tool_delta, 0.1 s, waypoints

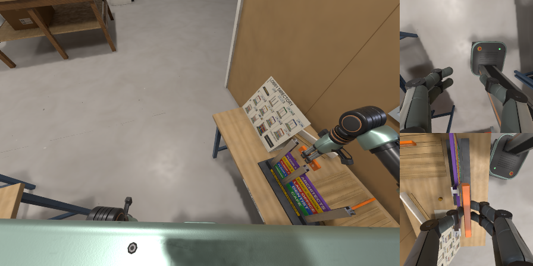R 438 574 266, 0 100 0, -95 0 -31, 6, tips 0 -11 145, 12 12 146, -12 12 146. L -251 701 35, -3 100 0, 100 3 -6, 49, tips 0 34 146, 12 -32 146, -12 -32 146. Base. Camera 942, 0 83 55, 100 0 0

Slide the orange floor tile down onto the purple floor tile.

R462465514495500498494t500523488i500481491m500480490 L500500500500500499501t500499500i500500500m500500500
